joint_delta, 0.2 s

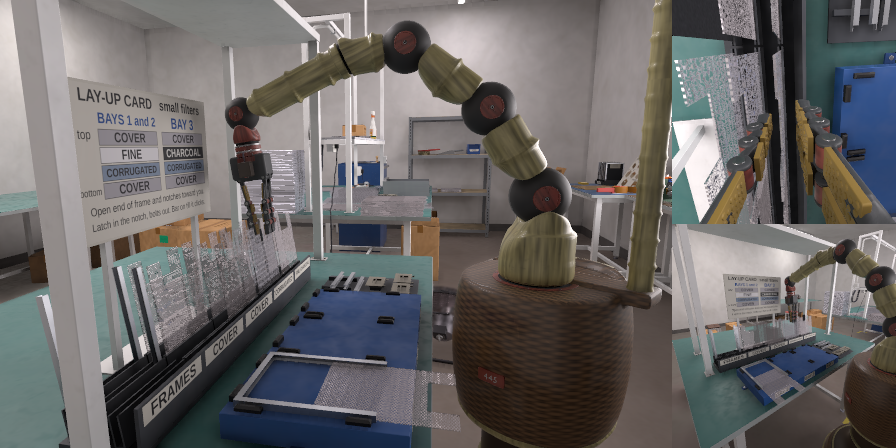R joints 50 31 11 72 0 73 -88, 451 -504 958, -9 11 -99, -61 78 14, 24. Torso joints 107. Base. Camera 1003 461 1152, -63 -76 -17, -77 64 -2

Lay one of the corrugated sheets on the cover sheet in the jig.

R499503514512501467500497 B500500500
